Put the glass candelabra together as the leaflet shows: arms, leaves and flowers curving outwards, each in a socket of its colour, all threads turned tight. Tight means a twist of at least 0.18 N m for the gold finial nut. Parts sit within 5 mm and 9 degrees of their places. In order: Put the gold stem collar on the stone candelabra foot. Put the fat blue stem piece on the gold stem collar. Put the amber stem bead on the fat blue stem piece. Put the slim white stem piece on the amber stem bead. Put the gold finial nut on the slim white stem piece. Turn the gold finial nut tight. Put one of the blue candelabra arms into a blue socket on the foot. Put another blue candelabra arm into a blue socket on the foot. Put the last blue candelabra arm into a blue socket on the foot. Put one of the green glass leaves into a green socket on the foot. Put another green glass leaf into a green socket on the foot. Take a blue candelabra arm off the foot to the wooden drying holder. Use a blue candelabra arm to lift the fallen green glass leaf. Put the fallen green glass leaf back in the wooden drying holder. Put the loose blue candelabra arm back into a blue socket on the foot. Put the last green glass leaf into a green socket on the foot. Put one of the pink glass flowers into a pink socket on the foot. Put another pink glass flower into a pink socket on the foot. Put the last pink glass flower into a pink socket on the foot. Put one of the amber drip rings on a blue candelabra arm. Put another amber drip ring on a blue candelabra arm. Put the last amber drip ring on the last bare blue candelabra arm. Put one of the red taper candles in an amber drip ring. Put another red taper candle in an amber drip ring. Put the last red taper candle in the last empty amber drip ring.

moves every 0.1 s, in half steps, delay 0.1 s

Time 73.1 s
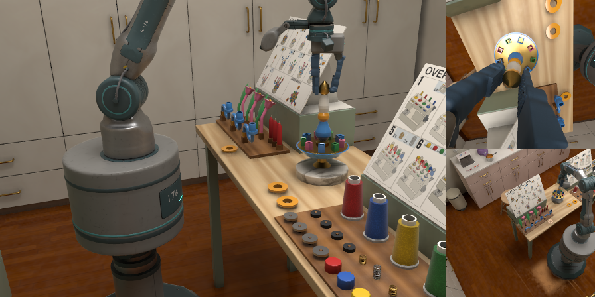C521 R563581557500600500406500535028e472488565

R507496509500618500500
R508496506498616501500
R509496504498616501500
R511496501498616499500
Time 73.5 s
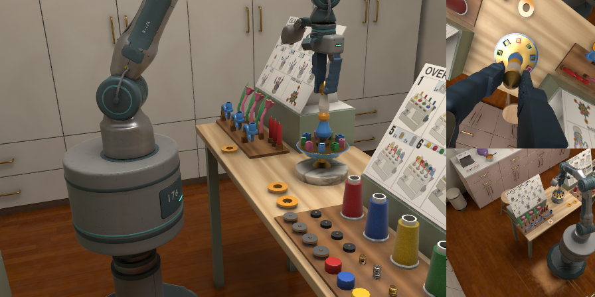C521 R565581560499600500472500596027e474490566

R510496499498616499500
R512496497498616499500
R510496493498618499500
R510496491498618499500
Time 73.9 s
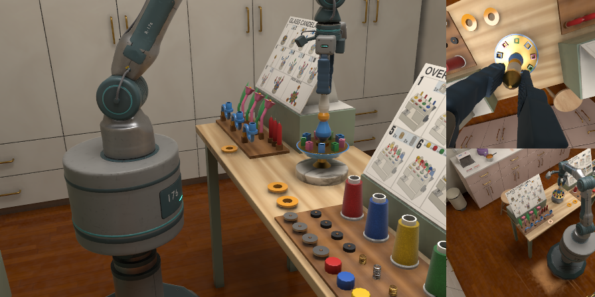C521 R568581559499600501551500586027e477491565

R507496490496616499500
R504496486496616499500
R502496485496616501500
R499496484498616501500
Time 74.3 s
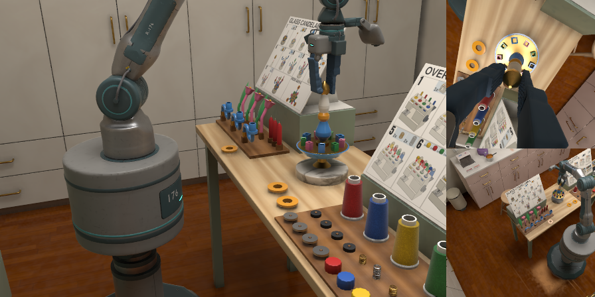C521 R569581557500600501598500520027e478492564

R498496484496616501500
R494496485496616501500
R492496486498616501500
R488496487498616501500
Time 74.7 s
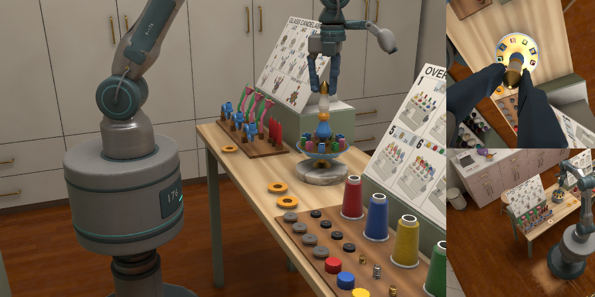C521 R569581554500600501582500442027e477492563

R487496489498616501500
R487496491499604502500
R488496493499582502500
R491496496499554502500
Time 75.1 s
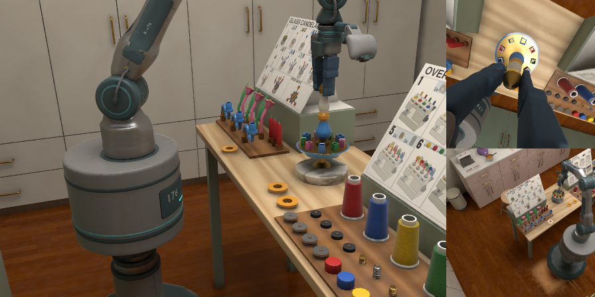C521 R567581553500600501523501403027e476491563

hold
R497496497500506500500
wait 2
R498496499500500500513
hold
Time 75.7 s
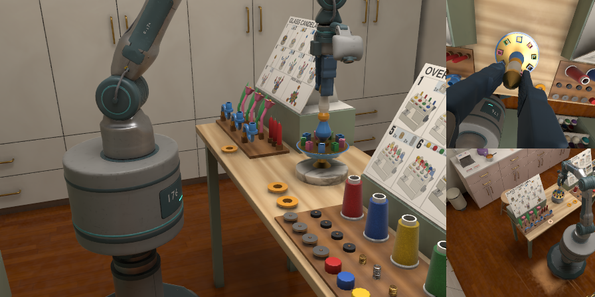C521 R567581553499600501512501401027e476491563

hold
hold
R498498499500496500500
R501498496500482500500
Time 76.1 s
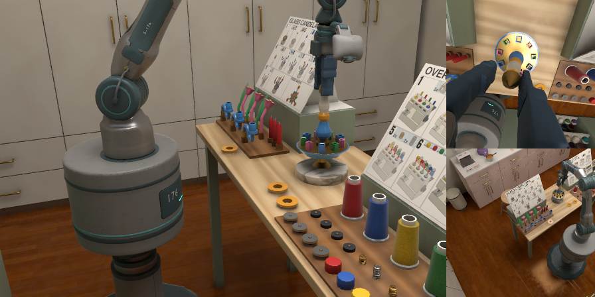C521 R567581553499600501512501401040e476491563

R505498494500462500500
R510498497502426499500
R512496505502396499500
R513498511502380499500
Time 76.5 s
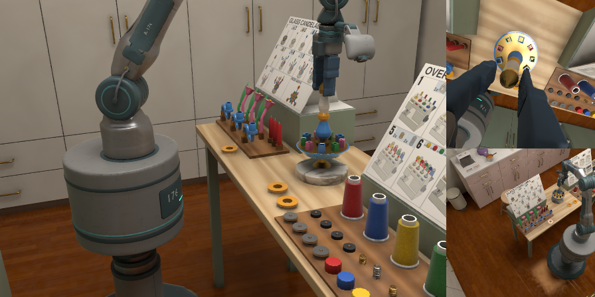C521 R568581552499600501547501412040e478492563

R511498516501378498500
R507498517501378498500
R501496518502378499500
R497496520502378499500
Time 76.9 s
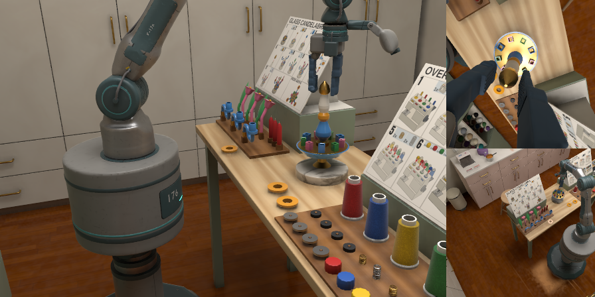C521 R571581555499600500598501478040e479493564

R495498518502378499500
R490498517502378499500
R485496515502378499500
R483496513502378499500
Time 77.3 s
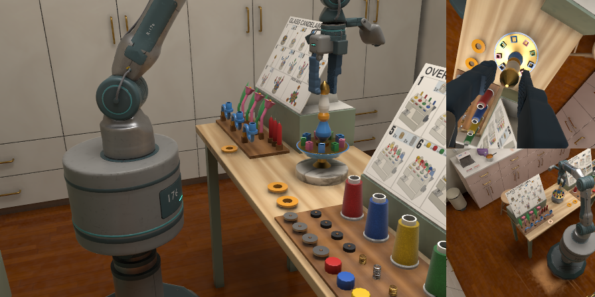C521 R570581559500600499580501560040e478492566

R480498510502378499500
R479498506502378501500
R477496500502378501500
R478496496502378501500
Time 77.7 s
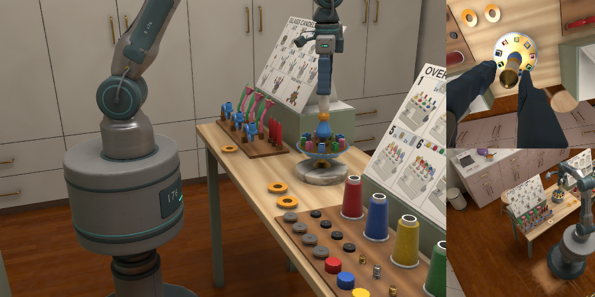C521 R566581561500600500506500600040e474490566

R479498492502378499500
R482498488500378500500
R483498486500378500500
R487498483501378502500
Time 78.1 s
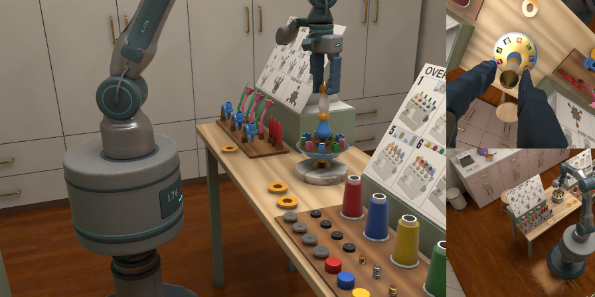C521 R563581559501600500428501569040e471488566

R490496480501378502500
R494496479500378500500
R498498480502378499500
R503498482502376499500
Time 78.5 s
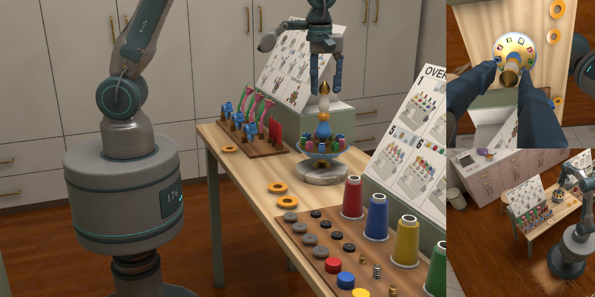C521 R561581555500600501400500491040e471488564

R508498483500378500500
R511498487499388498500
R510498493499404498500
R508498498500434500500
